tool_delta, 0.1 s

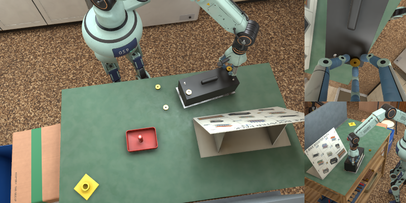R 336 976 583, 1 100 0, -4 0 100, 31, tips 0 -24 146, 21 12 147, -20 12 147. Base. Camera 1097, -3 92 39, 100 3 0

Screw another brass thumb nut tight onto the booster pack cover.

R500500500500500442491t500505500i495497500m504497500 B500500500
